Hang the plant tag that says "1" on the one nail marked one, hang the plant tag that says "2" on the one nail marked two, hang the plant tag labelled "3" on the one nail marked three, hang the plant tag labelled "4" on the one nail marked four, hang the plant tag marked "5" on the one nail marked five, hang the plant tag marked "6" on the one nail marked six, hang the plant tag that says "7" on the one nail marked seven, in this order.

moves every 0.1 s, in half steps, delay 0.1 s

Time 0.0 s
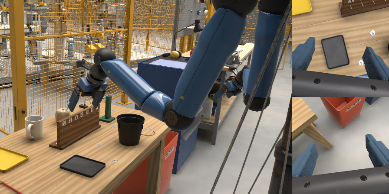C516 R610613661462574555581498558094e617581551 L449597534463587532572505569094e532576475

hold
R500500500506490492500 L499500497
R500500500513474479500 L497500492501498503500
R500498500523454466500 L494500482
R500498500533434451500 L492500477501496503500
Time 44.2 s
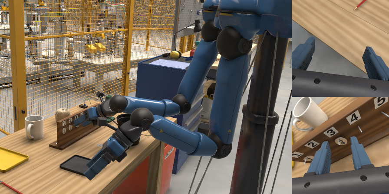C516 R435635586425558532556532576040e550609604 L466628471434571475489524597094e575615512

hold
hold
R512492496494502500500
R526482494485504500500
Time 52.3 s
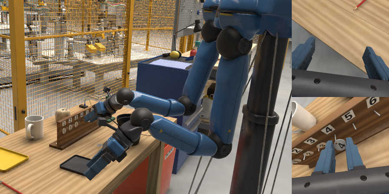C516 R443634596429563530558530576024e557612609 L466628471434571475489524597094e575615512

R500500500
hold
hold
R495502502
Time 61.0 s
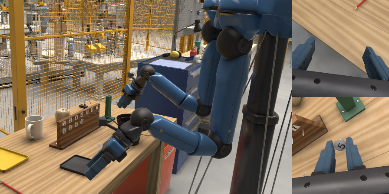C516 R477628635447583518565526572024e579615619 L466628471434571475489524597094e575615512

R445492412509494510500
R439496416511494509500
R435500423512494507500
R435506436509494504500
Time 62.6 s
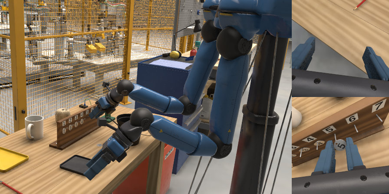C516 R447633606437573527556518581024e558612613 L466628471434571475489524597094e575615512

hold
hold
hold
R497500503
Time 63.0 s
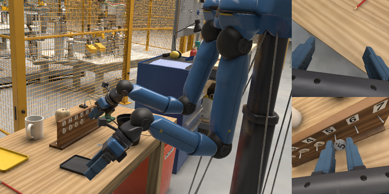C516 R447634606437573527555518581024e558612613 L466628471434571475489524597094e575615512

R492502503
R490504504
R490504504
R494502504
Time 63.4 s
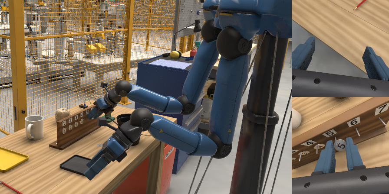C516 R445635607437573527555518581024e557612613 L466628471434571475489524597094e575615512

R497500501
R500500500
hold
R500500500500500500514
R500498500500500500507
hold
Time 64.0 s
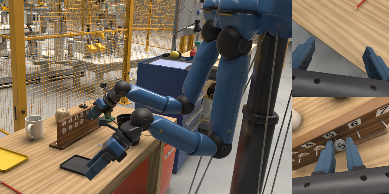C516 R445635607437573527555518581024e556612613 L466628471434571475489524597094e575615512

hold
hold
R500500500500500500496
hold
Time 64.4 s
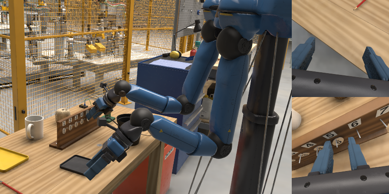C516 R445635607437573527555518581031e556612613 L466628471434571475489524597094e575615512

hold
R502500501500500500497
hold
hold
hold
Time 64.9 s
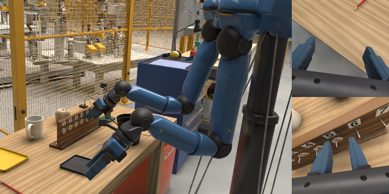C516 R445635607438573527555518581034e556612613 L466628471434571475489524597094e575615512

hold
hold
hold
R521490496495502496509
R545482497491504490500
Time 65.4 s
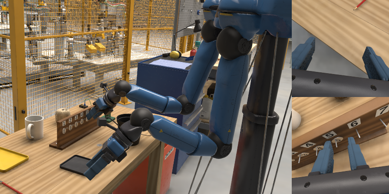C516 R445635607438574526556518581031e556612613 L466628471434571475489524597094e575615512

R566482514488508486500
R579486535485510483500
R581492555484510482500
R579498570486510481500
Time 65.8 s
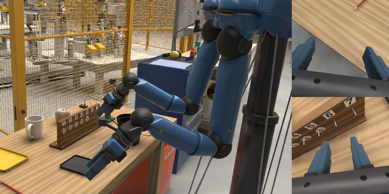C516 R460631612447582522562520576040e562613615 L466628471434571475489524597094e575615512

R575504579488510482500
R570508583489508485500
R564510585491508485500
R562512586491508485500
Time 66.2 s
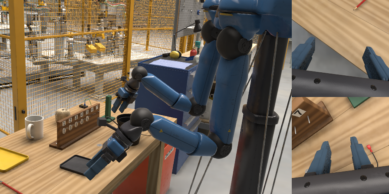C516 R476632629459590517569519570040e571615619 L466628471434571475489524597094e575615512

R559516587491508485500
R558520589491510485500
R556522590493510486500
R554524589493508486500
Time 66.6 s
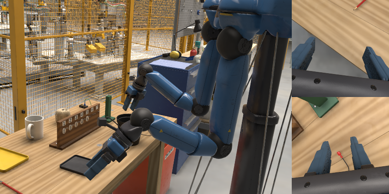C516 R489635649470594512575516564040e575615621 L466628471434571475489524597094e575615512

R552526589492508484500
R548528589492510484500
R545534590492512484500
R544538587492512482500
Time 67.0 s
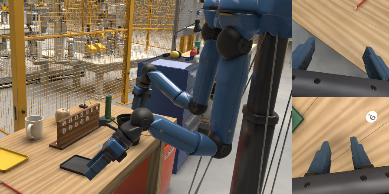C516 R500642668481598507581512558040e573615623 L466628471434571475489524597094e575615512

R538542574491512479500
R528542557491512479500
R516534535494510482500
R507524514496506488500
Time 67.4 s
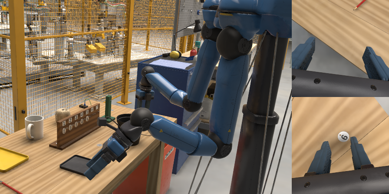C516 R507651683496600501587503550040e567613630 L466628471434571475489524597094e575615512

R503512503
R500502500501502498500
R500500500
hold
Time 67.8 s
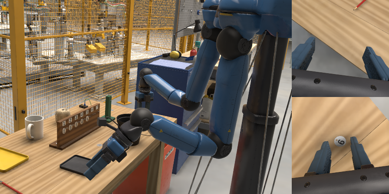C516 R507653684500600500588500548040e565613632 L466628471434571475489524597094e575615512

hold
hold
R500508500500500500496
R499516502
R499516502500500500496
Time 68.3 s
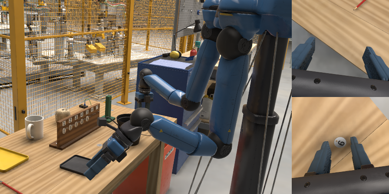C516 R507655684500600500588500548040e565613632 L466628471434571475489524597094e575615512

R500512500
R500510500500500500496
R500506500
R500502500500500500496
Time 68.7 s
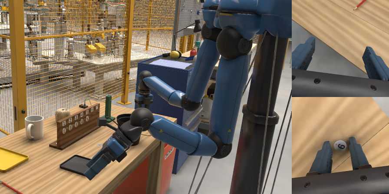C516 R507657684500600500588500548035e566613632 L466628471434571475489524597094e575615512

hold
R500504500500500500496
R500504500500500500496
R500504500500500500496
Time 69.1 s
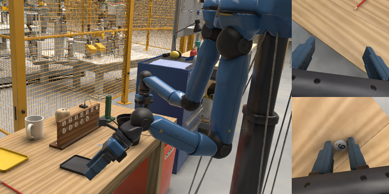C516 R507657684500600500588500548028e566613632 L466628471434571475489524597094e575615512

R500504500500500500496
hold
R500502500500500500496
hold
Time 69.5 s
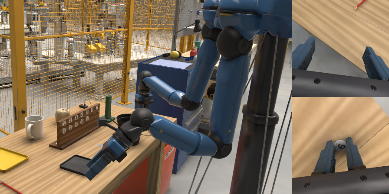C516 R507657684500600500588500548024e566613632 L466628471434571475489524597094e575615512

R500504500500500500496
R500502500500500500505
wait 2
R500488500503498508500
R498474495506496516500
R493458486509494521500
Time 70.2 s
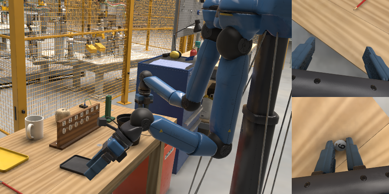C516 R507656684498600501588502548024e567613631 L466628471434571475489524597094e575615512

R485446474509492525500
R475442457512490529500
R467442445514488530500
R459446433513488527500
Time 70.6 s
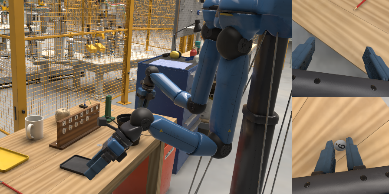C516 R504645678479597508583514554024e573615625 L466628471434571475489524597094e575615512

R451452425512490524500
R448460422512492524500
R449466420510492522500
R448470418510490517500
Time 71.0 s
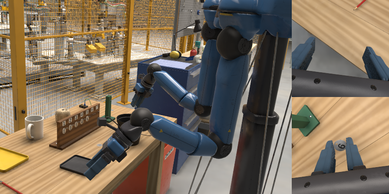C516 R494634662460590515575523562024e581615619 L466628471434571475489524597094e575615512

R446474417511490515500
R443478418509492515500
R440482419510492513500
R440486419511492511500
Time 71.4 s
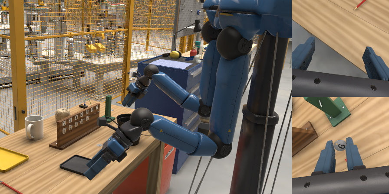C516 R482628644448583519568526568024e582615619 L466628471434571475489524597094e575615512

R440490419511492511500
R437494422511492509500
R436498426512490507500
R438506435511490505500
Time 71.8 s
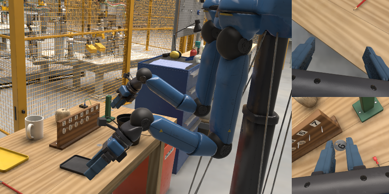C516 R468626626441577524562525574024e575615619 L466628471434571475489524597094e575615512

R445514451511490505500
R458518472510492502500
R472518489507494499500
R486510498504496500500
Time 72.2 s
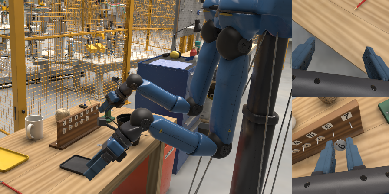C516 R456629615437573526556519580024e566614616 L466628471434571475489524597094e575615512

hold
hold
hold
R492510503
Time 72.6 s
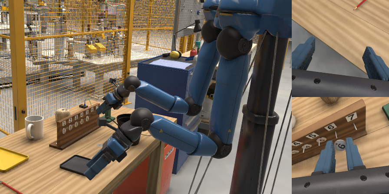C516 R454630615437573527555518582024e565614616 L466628471434571475489524597094e575615512

R486520507
R485516509
R487508505
hold
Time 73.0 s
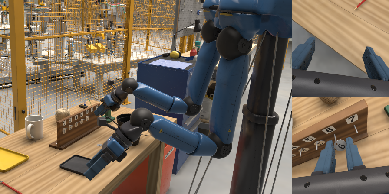C516 R452633616437573527555518582024e564614616 L466628471434571475489524597094e575615512

hold
hold
R497500501
R492502503
R490504504
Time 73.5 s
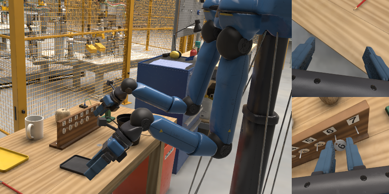C516 R451634616437573527555518582024e563613616 L466628471434571475489524597094e575615512

R491506505
hold
R499500502
hold
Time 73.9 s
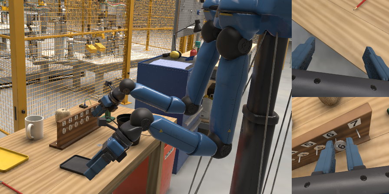C516 R449635617437573527555517582024e562613616 L466628471434571475489524597094e575615512

hold
R500500500500500500515
R500500500500500500507
hold
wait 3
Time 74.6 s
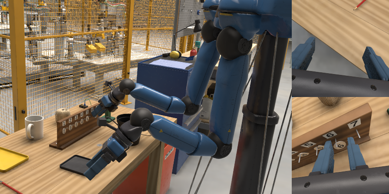C516 R449635617437573527555518582031e562613616 L466628471434571475489524597094e575615512

hold
hold
R516488498496504500509
R535474499492506503500
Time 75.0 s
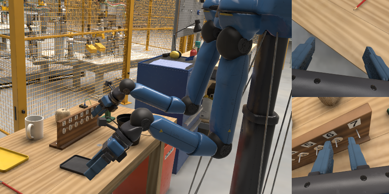C516 R449635617437573527555518582031e562613616 L466628471434571475489524597094e575615512

R545460517490508502500
R547450539487510501500
R537448561486510498500
R527450576487510495500
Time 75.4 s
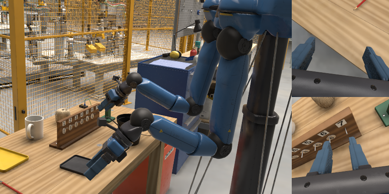C516 R458626621437574524559525577040e567614618 L466628471434571475489524597094e575615512

R519456584488510493500
R513462590490510494500
R507468592490510492500
R507472594489510489500
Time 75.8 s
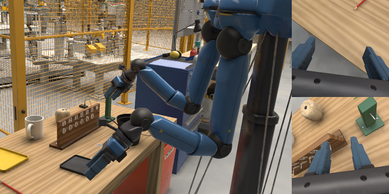C516 R463617639442579521566529570040e564614621 L466628471434571475489524597094e575615512

R504480595488510488500
R501488596488510488500
R499496597490510487500
R497502596489508485500
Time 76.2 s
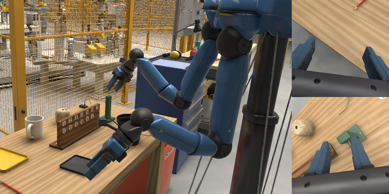C516 R463612660450585517573530562040e553610629 L466628471434571475489524597094e575615512

R496512594488510482500
R496524594489510480500
R494540586490510478500
R496552578490512478500
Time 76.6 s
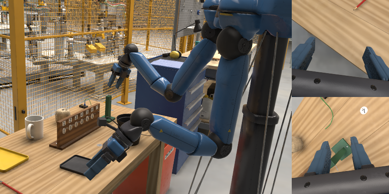C516 R462615681463592512580525554040e542604641 L466628471434571475489524597094e575615512

R496564568490512478500
R496576557490510476500
R495586543490510476500
R496590531491510479500
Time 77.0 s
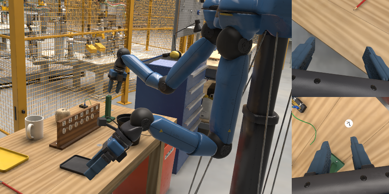C516 R461629697481598506588514546040e535597650 L466628471434571475489524597094e575615512

R499584519495508481500
R499574508496506483500
R497556501498504490500
R500538500499502493500
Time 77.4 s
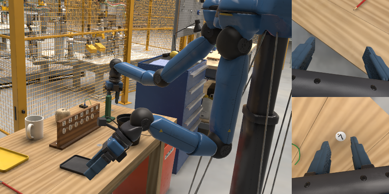C516 R461648702497600500592503539040e528590655 L466628471434571475489524597094e575615512

R500518500
hold
hold
R501510498500502500496
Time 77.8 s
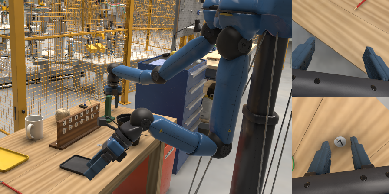C516 R461653702500600500592500538040e526587657 L466628471434571475489524597094e575615512

R501518498
R498516499500500500496
R497512501501500503496
R500508500
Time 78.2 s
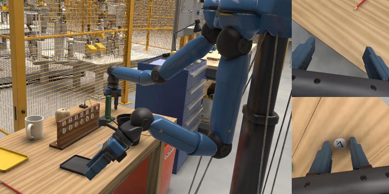C516 R461656702500600500593500538036e525587657 L466628471434571475489524597094e575615512

R502506501500500500496
R500504500500500500496
hold
R500504500500500500496
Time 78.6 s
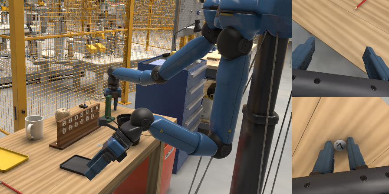C516 R461657702500600500593500538028e526587657 L466628471434571475489524597094e575615512

hold
R498504499500500500496
hold
R500504500500500500496
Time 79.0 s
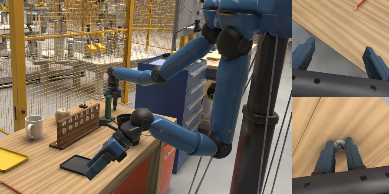C516 R461657702500600500593500538024e525587657 L466628471434571475489524597094e575615512

R500504500500500500505
R500500500
R501482498501500507500
R501458498505498515500
R505434493509494521500
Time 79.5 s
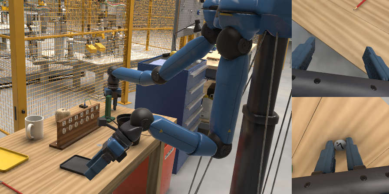C516 R460655702498600501593502538024e527589656 L466628471434571475489524597094e575615512

R508418486510492524500
R514410476511492526500
R516410466514492530500
R519416454515492532500
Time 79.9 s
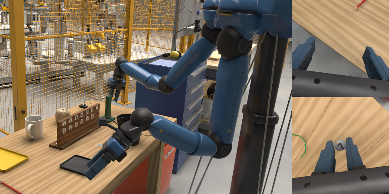C516 R462639699479598508589515543024e538599649 L466628471434571475489524597094e575615512

R523422445516490530500
R525432435516490528500
R525442424516490528500
R525454413515488528500
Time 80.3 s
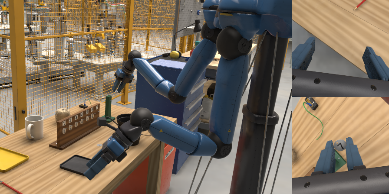C516 R467621687457589517580529552024e551608638 L466628471434571475489524597094e575615512

R521466407515488526500
R516478403517490522500
R513488401518490520500
R505500398516490518500
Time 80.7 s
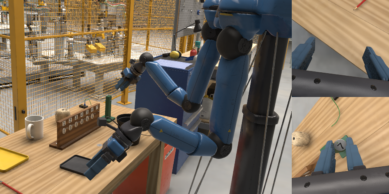C516 R472614667439576523570537562024e567614625 L466628471434571475489524597094e575615512

R498510400515490515500
R490520403515490511500
R483530406514490508500
R472538411512490503500
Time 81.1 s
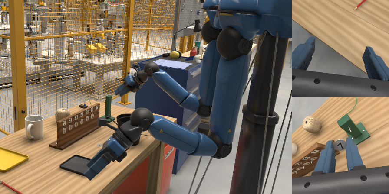C516 R472615645430566528561535571024e583615619 L466628471434571475489524597094e575615512

R463544417512490496500
R457548437512490492500
R455546457511490489500
R464536477507492488500
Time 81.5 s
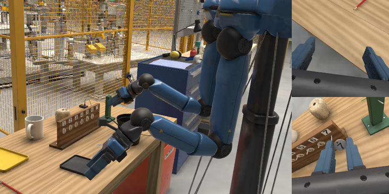C516 R464625628429564529556527578024e581615619 L466628471434571475489524597094e575615512

R477524493503494488500
R491512501501496492500
hold
hold
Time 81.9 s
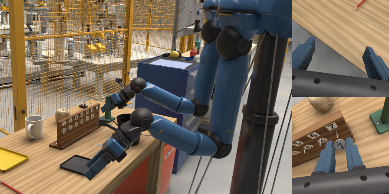C516 R458631625432568528554519582024e574615619 L466628471434571475489524597094e575615512

hold
R492510503
R484520506
R484516506
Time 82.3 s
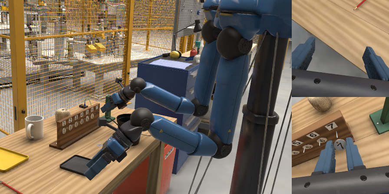C516 R458632625433568528554519582024e573615618 L466628471434571475489524597094e575615512

R489508506
hold
R498498499
R500498500
